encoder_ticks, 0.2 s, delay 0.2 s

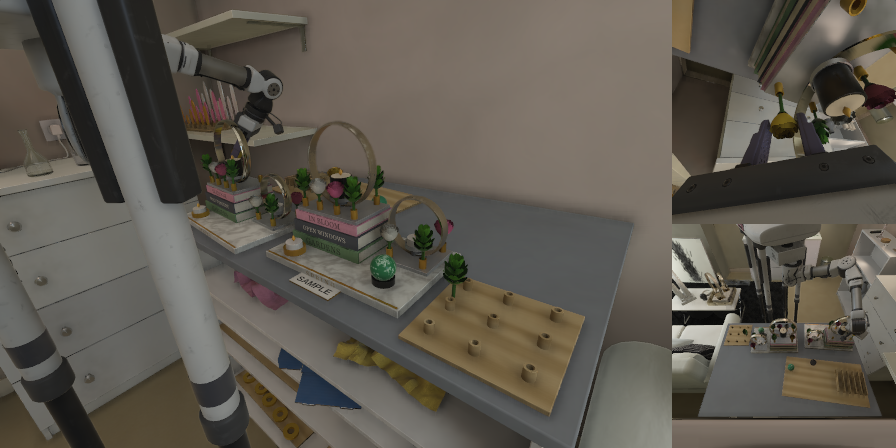R joints -44 114 111 87 87 98 41, 782 164 173, -12 56 -82, -98 -21 -1, 36. Torso joints 661. Base. Camera -133 -405 351, 88 26 -39, 25 -96 -7
1547,3342,3314,3040,3041,3158,2513,36,661,0,0,2048

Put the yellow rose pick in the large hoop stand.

1549,3333,3321,3041,3047,3151,2507,33,661,0,0,2048
